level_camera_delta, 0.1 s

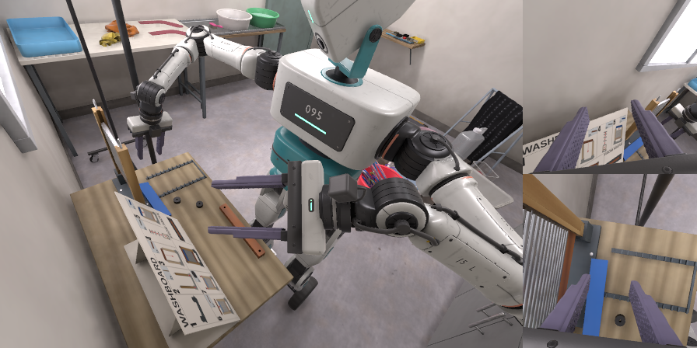R -329 645 696, -21 97 6, 75 12 64, 57. L -25 333 246, -91 38 19, -4 -52 85, 62. Base. Camera 832, 9 71 70, 99 -13 0

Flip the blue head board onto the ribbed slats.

R490550485487497502500 L500500500 B500500500
